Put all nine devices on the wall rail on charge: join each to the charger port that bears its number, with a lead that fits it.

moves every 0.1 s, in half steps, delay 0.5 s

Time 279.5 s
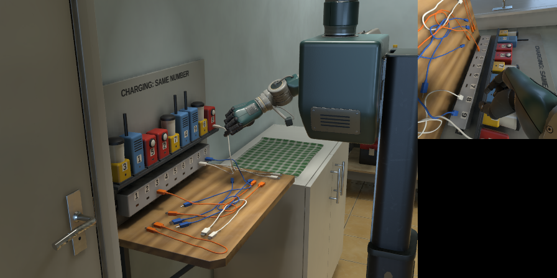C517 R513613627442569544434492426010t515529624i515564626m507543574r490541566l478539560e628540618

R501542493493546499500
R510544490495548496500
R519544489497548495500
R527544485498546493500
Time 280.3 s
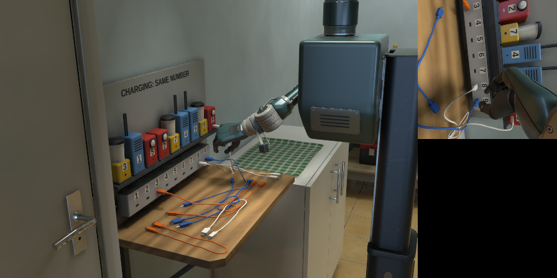C517 R508630628478574563403483485010t515529624i515564626m507543574r490541566l478539560e607549625

R549522473507534488500
R548516474507530488500e464526494
R547510476510526487500
R541504477510522487500
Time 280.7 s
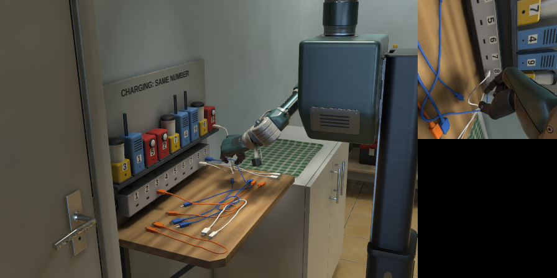C517 R517639625503575566402490517010t515529624i515564626m507543574r490541566l478539560e598556626

R539502477509520489500
R532500479509516492500
R526500483508512493500e482512496
R521498486505510494500
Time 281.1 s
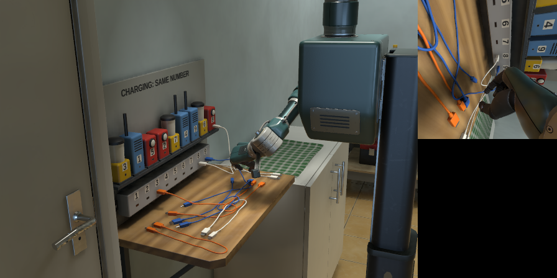C517 R530643619528569567409497541010t515529624i515564626m507543574r490541566l478539560e589564625

R513496490504506495500
R506498492
R504500495501502498500
hold
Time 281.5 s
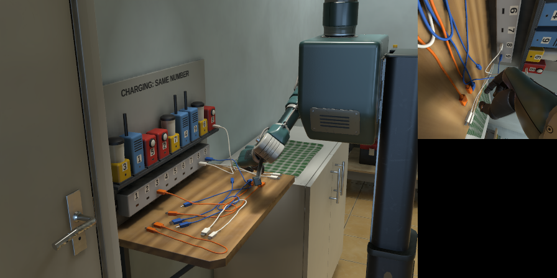C517 R537644615539563567414499551010t515529624i515564626m507543574r490541566l478539560e586568623

hold
R500502497t500499500i500501499
R499508494502498501500t500498500i500502499
R499516494i500502500
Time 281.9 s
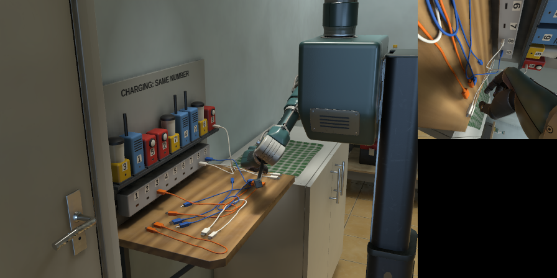C517 R539643613543561566416500554010t515529624i515564626m507543574r490541566l478539560e584570623

R501522496
R500514497
hold
hold
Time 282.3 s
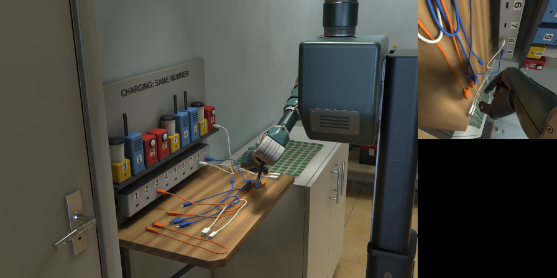C517 R539644613544561566416501554010t515529624i515564625m507543574r490541566l478539560e583570623

hold
R503512500500502500500
R503526502
R503530502500502500500
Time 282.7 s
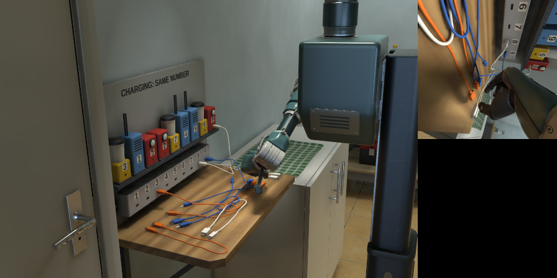C517 R539647613543561567416500554013t515527624i515566626m507543574r490541566l478539560e582572622

R504528501
R503522500
R501516498e492502497
Rt500502500i500499500
Rt500505500i501496500
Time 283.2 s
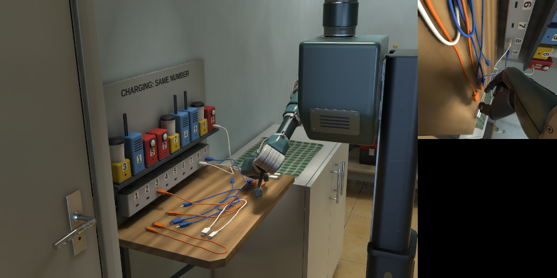C517 R540651614544561567416500555013t515527624i515566626m507543574r490541566l478539560e582573621

Ri501496500
R502502497t500504500
Rt500501500i500501500
Rt501508498i501493498m500500499r500500499l501500499
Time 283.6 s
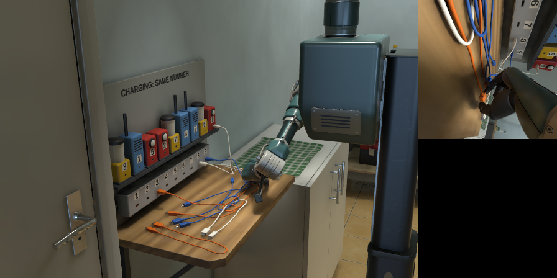C517 R540655614544561567417500555012t515527624i515565625m507543574r490541566l478539560e581575620

Rt502516495i503483494m500500497r500500497l501500497
Rt503522491i504477490
Rt502519493i503481492m500500497r500500497l501500497
Rt503521492i504479491m500500497r500500497l501501497
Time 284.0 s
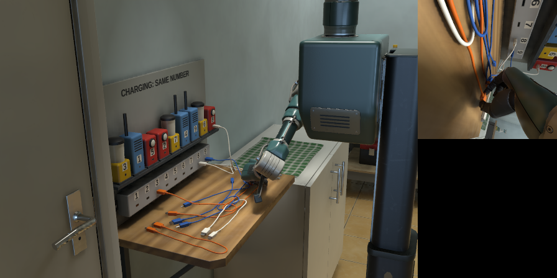C517 R540655614543561566416500555006t515531624i516561625m507543574r490541566l478539560e581575620

Rt502514496i503486495m500500497
Rt501511497i501489496m500500497r499500497l500500498
Rt502513496i500486495m500500497r499500497l500500498
Rt502516494i501484493m500500497l500500498
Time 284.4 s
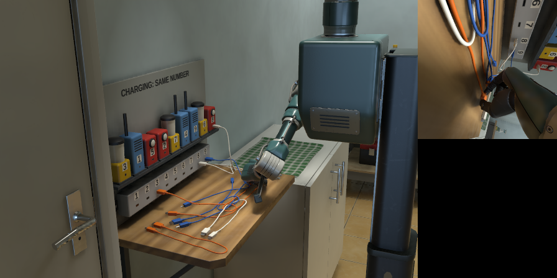C517 R540655614544561566416500555003t515533624i516559625m507543572r491540563l479539557e581575620

Rt503514495i502486495m500500497r500501497l500501498
R502494497t502513496i502488496m500500497
R501480498t502509498i501492498m500501498l500501499
R497466498500494500500m500501498r500501499l500501499
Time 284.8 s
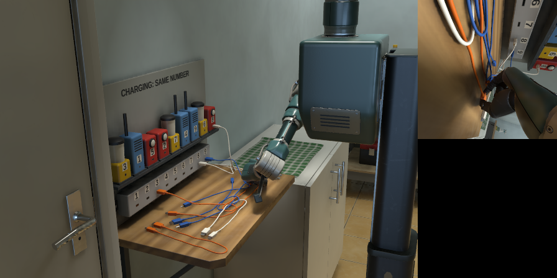C517 R540655614544561566416500555004t515533624i516560625m507544568r490540560l479539554e581575620

R487460497502482501500i501491497
R477460497502466501500r500501499
R466462498502452501500
R457464499502444501500t501511497i502490497r499501499
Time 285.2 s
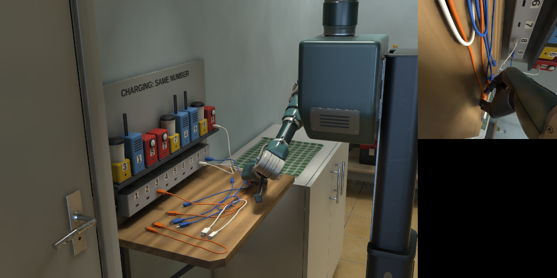C517 R540654614544561566416500555004t516533624i516560625m507544564r490541557l479540552e581575620

R454468500502442501500t501513495i502487495e542450515
R453472501500440503500t501516494i502485494e549446513
R451476504500440503500t502518493i503482493r500501500e555450508
R449478506499440502500t502520493i504480492e557456502
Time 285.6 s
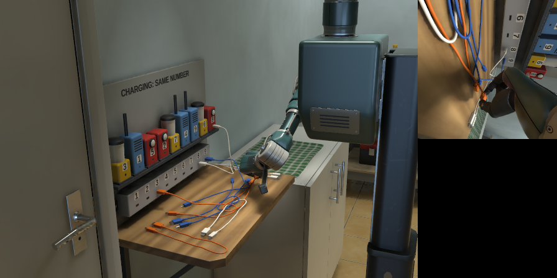C517 R535646614531561573408500539005t516533624i516560625m507545563r490542556l478541551e584570623

R447482506498440503500t502522492i504478491e550458501
R444484510498440503500
R443488511499440502500t503522491i501478490
R447492512499446502500
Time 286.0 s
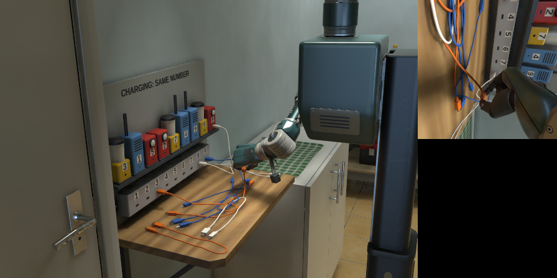C517 R524640615496560580400499496004t516533624i516559625m507545563r489543556l478541551e592560626

R459496511499458502500
R468500508499466502500t507521492i497478489
R469500506499470502500t508517494i496479490
R469500506499472502500t509512496i497484493l500501500
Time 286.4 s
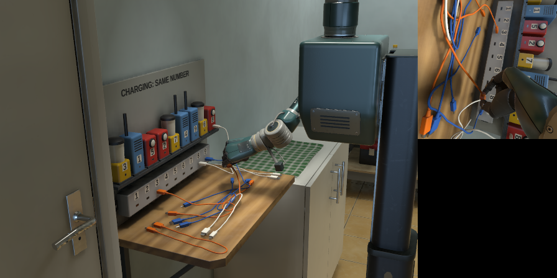C517 R511637617462561570411498454003t514534624i520559625m507545563r490543556l478541551e602552626

R475504506500478500500t506508498i500492497m500501500
R478508505500482500500t501509498
R476508504500484500500e471500505
R476510504500482500500t498509497e459494506
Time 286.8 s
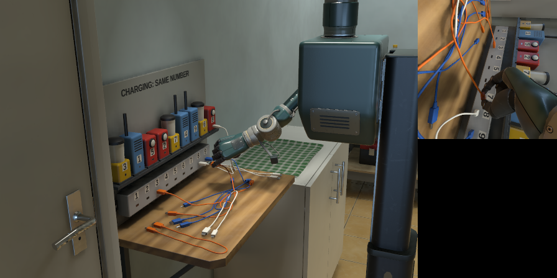C517 R501637619442561554430497429003t513535623i519560625m507545563r490543556l478541551e603550626

R476512504500484500500e454488507
R476516504498488499500e453496504
R479516504500492500500e460504502
R489510501
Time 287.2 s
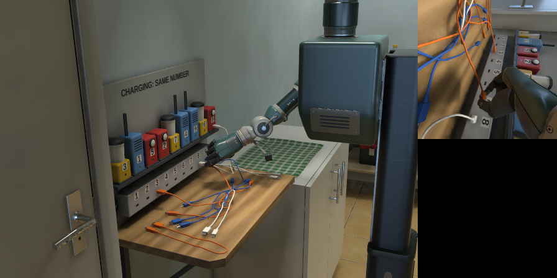C517 R495638621434561544442496419005t520533624i516560625m507545562r490543556l478542551e601553626

R498502499500500500500
hold
Rt498508498i501491497
hold
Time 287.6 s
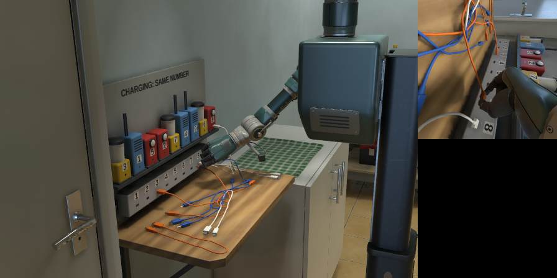C517 R490642622430562536451496413005t518533624i516560625m507546562r490543556l478542551e592552627

hold
R498498496505494497500
R497498498515484491500
R494498498518480486500
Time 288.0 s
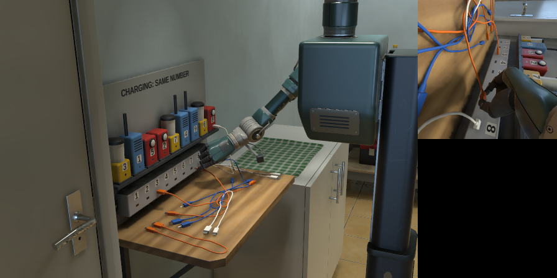C517 R489642622430562536452496413005t518533624i516560625m507546562r490543556l478542551e589552627

R494496498518480486500t500510497i502490497
R497496498513484490500t500513496i502487496
R501498498t500510497i502490497
hold
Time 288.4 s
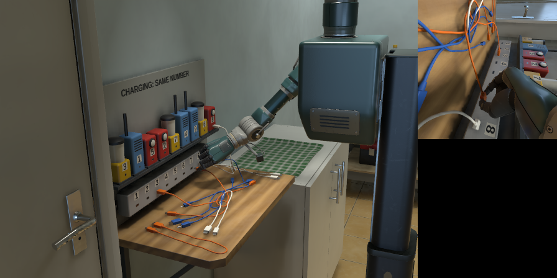C517 R488642622430562535457501410005t517533624i516560625m507546562r490543556l478542551e587550628

hold
hold
hold
hold
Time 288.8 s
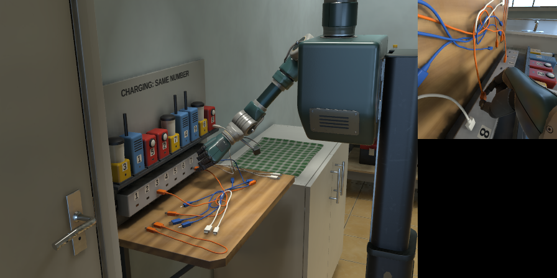C517 R487642622430564533467512406005t516533624i516560625m507546562r490543556l478542551e581544628

hold
Rt500508498
Rt500507498i501492497
hold
